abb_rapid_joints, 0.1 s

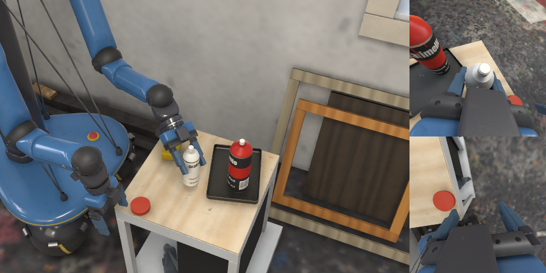R joints 16 4 111 3 -104 -15, 479 -314 551, 21 0 -98, 0 -100 0, 94. L joints -29 19 89 4 -56 -4, 634 -109 620, 66 -43 -62, -54 -84 1, 51. Torso joints 363. Camera 1005 -953 1709, -26 64 -72, 92 38 1
T_ROB_R: MoveAbsJ [15.6,4.1,111.1,3.3,-103.7,-14.5], vmax, fine, tool0;
T_ROB_R: g_MoveTo 94.0;
T_ROB_L: MoveAbsJ [-29.3,18.8,88.9,3.5,-55.7,-3.8], vmax, fine, tool0;
T_ROB_L: g_MoveTo 51.0;
Set_torso [363.4];

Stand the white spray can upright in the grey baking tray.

T_ROB_L: MoveAbsJ [-24.4,14.9,94.4,7.6,-57.8,-8.7], vmax, fine, tool0;
T_ROB_L: g_MoveTo 41.6;
